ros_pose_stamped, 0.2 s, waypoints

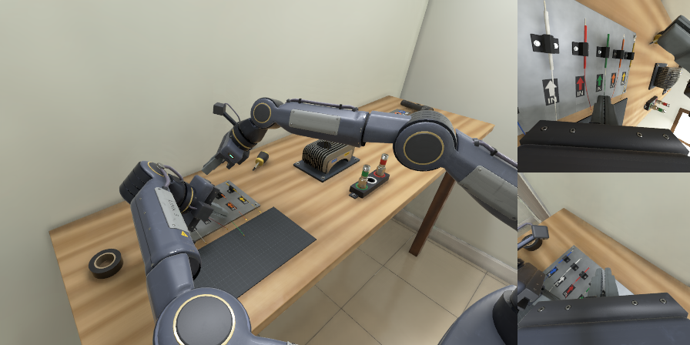R 762 126 97, 50 50 -71, 70 -71 0, 4. L 657 158 30, 0 -69 -72, 0 -72 69, 1. Camera 209 420 499, 63 -54 -56, -64 -77 1
right_pose: {position: {x: 0.7622, y: 0.1258, z: 0.0968}, orientation: {x: -0.855, y: -0.352, z: -0.353, w: 0.145}}
right_gripper: {position: 0.0045}
left_pose: {position: {x: 0.6567, y: 0.1584, z: 0.0301}, orientation: {x: 0.927, y: 0.000, z: -0.001, w: 0.375}}
left_gripper: {position: 0.0007}

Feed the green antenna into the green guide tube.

right_pose: {position: {x: 0.7623, y: 0.1259, z: 0.0968}, orientation: {x: -0.854, y: -0.352, z: -0.353, w: 0.145}}
right_gripper: {position: 0.0072}
left_pose: {position: {x: 0.6771, y: 0.1585, z: 0.0280}, orientation: {x: 0.926, y: 0.005, z: 0.011, w: 0.376}}
left_gripper: {position: 0.0040}
